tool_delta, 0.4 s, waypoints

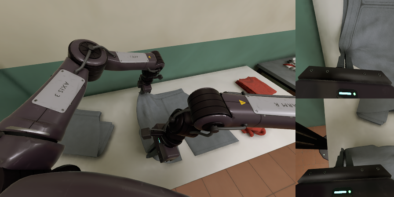R 14 458 126, -41 91 -11, -26 0 97, 6. L -38 540 528, -24 95 20, 25 26 -93, 3. Base. Head 14 49. Camera 644, 0 75 66, 100 0 0

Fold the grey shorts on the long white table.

R494501487500506500501 L506498492501499499498 B500500500
